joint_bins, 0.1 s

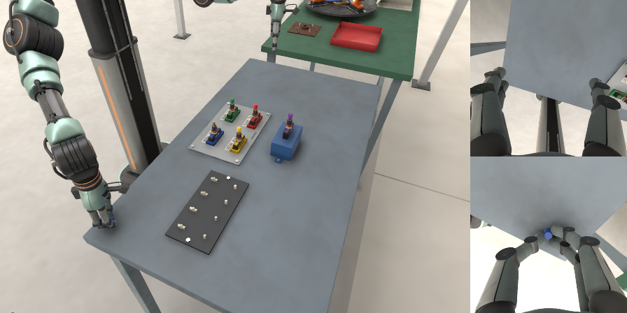R joints 10 44 46 47 -68 24, 372 -628 838, 0 0 -100, 57 -82 0, 6, tips 0 -14 146, 12 12 148, -12 8 147. L joints 19 4 93 4 -111 109, 509 258 995, 0 0 -100, 31 -95 0, 126, tips 0 75 145, 12 -74 147, -12 -74 147. Torso joints 885. Base. Camera 869 -894 1512, -30 64 -70, 91 42 0

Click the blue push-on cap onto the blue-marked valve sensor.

128 128 128 128 128 128 0 128 135 125 128 123 126 128 125 126 128 128 128 128 128 128 255 128 128 128 128 128 128 128 128 128 128 128 128 128
